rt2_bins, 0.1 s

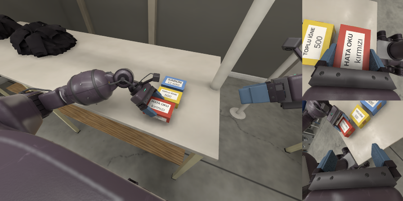R 524 -134 1071, 6 78 -63, 80 -41 -43, 94. L 500 126 917, 0 -78 -63, -100 1 -1, 79. Camera 214 30 1296, 61 25 -75, 39 -92 0

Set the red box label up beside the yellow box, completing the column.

0 128 128 128 128 128 128 0 130 123 123 128 128 128 49
